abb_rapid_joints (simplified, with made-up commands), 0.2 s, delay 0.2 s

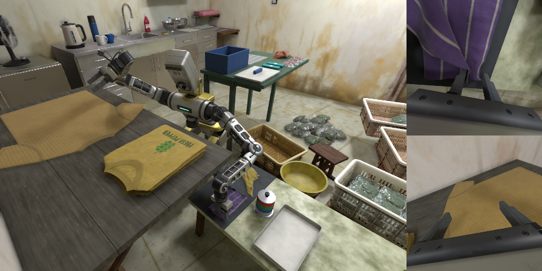R joints 130 33 -77 86 60 -106 -120, 515 -226 640, 81 -35 -46, -39 -92 1, 110. L joints 22 64 -32 90 57 -83 3, 406 464 25, 3 15 -99, 21 97 15, 37. Torso joints 6. Base. Camera 1018 773 1003, -68 -47 -56, -56 83 -2
T_ROB_R: MoveAbsJ [130.3,32.8,-77.5,86.4,60.0,-106.3,-119.6], v10, fine, tool0;
T_ROB_R: g_MoveTo 110.0;
T_ROB_L: MoveAbsJ [21.9,63.6,-31.9,90.3,56.8,-83.4,2.5], v10, fine, tool0;
T_ROB_L: g_MoveTo 36.8;
Set_torso [5.8];
Set_base [0.0,0.0,0.0];

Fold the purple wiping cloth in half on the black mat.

T_ROB_L: MoveAbsJ [21.7,67.6,-27.8,94.4,63.6,-90.4,11.7], v200, fine, tool0;
T_ROB_L: g_MoveTo 45.8;
Set_base [0.1,-0.1,0.0];
